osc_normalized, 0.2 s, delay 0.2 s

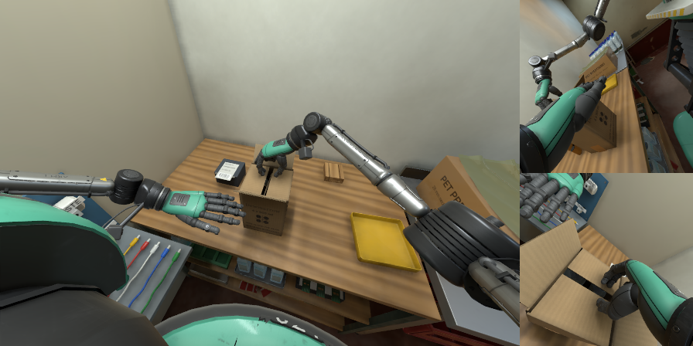R 493 123 239, -1 6 -100, -5 100 6, 29, tips 16 26 123, 24 70 125, 6 71 125, -10 41 61, -21 40 56. L 265 229 208, 10 -35 -93, -24 90 -36, 28, tips 55 -104 74, 26 -141 100, 5 -153 102, -18 -145 98, -40 -122 85. Base. Head 18 44. Camera 79 25 649, 68 22 -70, 31 -95 0

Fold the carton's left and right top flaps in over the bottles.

[0.000, 0.000, 0.000, 0.000, 0.000, 0.000, 0.25, -0.005, -0.006, 0.004, 0.000, 0.000, 0.000, 0.000, 0.000, 0.000, 0.000, 0.000, 0.000, 0.005, -0.003, 0.006, 0.000, -0.021, 0.001, 0.000, 0.000, 0.000, 0.41, 0.000, 0.000, 0.000, 0.000, 0.000, 0.000, 0.000, 0.000, 0.000, 0.000, 0.000, 0.000, 0.000, 0.000, 0.000, 0.000, 0.000, 0.000, 0.000, 0.000]
